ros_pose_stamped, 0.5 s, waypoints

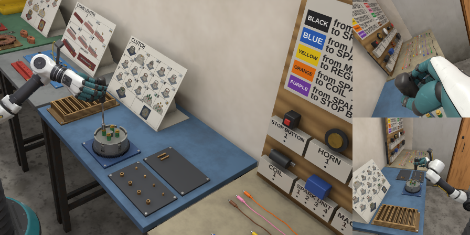R 525 -388 1146, 90 -20 -38, -20 -98 6, 25, tips 16 27 124, 21 66 125, 5 67 125, -12 64 121, -28 64 109. Base. Camera 64 -1514 1852, 48 67 -57, 84 -54 7
pose: {position: {x: 0.5255, y: -0.3884, z: 1.1463}, orientation: {x: 0.829, y: -0.066, z: 0.549, w: 0.079}}
gripper: {position: 0.0253}
thumb: {thumb_x: 0.0157, thumb_y: 0.0265, thumb_z: 0.1240}
index: {index_x: 0.0215, index_y: 0.0662, index_z: 0.1254}
middle: {middle_x: 0.0048, middle_y: 0.0675, middle_z: 0.1254}
ring: {ring_x: -0.0118, ring_y: 0.0645, ring_z: 0.1214}
little: {little_x: -0.0276, little_y: 0.0636, little_z: 0.1091}
base: {forward: 0.0000, left: 0.0000, turn_left: 0.000}

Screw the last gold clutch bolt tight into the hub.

pose: {position: {x: 0.5255, y: -0.3898, z: 1.1427}, orientation: {x: 0.828, y: -0.093, z: 0.545, w: 0.092}}
gripper: {position: 0.0109}
thumb: {thumb_x: 0.0139, thumb_y: 0.0546, thumb_z: 0.1140}
index: {index_x: 0.0205, index_y: 0.0494, index_z: 0.1194}
middle: {middle_x: 0.0042, middle_y: 0.0582, middle_z: 0.1220}
ring: {ring_x: -0.0114, ring_y: 0.0596, ring_z: 0.1200}
little: {little_x: -0.0274, little_y: 0.0641, little_z: 0.1091}
base: {forward: 0.0001, left: 0.0001, turn_left: 0.000}
